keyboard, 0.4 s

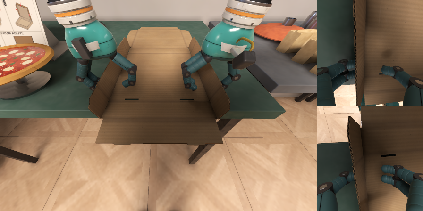R 121 199 230, -10 99 1, -99 -10 1, 41, tips 0 -28 129, 12 30 131, -12 30 131. L -117 198 231, 11 99 0, 99 -11 0, 42, tips 0 32 130, 12 -28 130, -12 -28 130. Base. Head 0 50. Camera 215, 0 77 64, 100 0 0

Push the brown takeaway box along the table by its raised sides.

R> a13 r58 z4 thumb 0 -6 1 L> a17 r6 s63 j1 z2 index 0 -4 0 middle 0 -3 -1
